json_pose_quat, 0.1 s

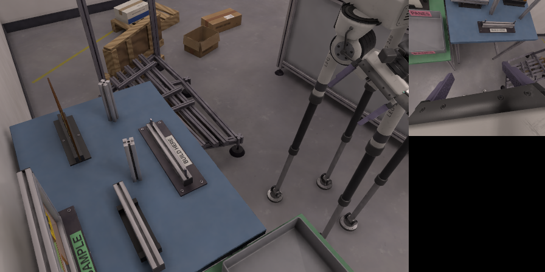R 435 223 311, 58 -19 -79, 18 -92 35, 110. Base. Camera 998 658 823, -26 -64 -72, -93 37 1
{"arm": {"position": [0.435, 0.223, 0.311], "rotation": [0.144, 0.936, 0.139, 0.291], "gripper": 0.110}, "base": [0.000, 0.000, 0.000]}

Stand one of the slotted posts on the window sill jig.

{"arm": {"position": [0.437, 0.221, 0.310], "rotation": [0.143, 0.936, 0.139, 0.290]}, "base": [0.037, -0.017, 0.024]}
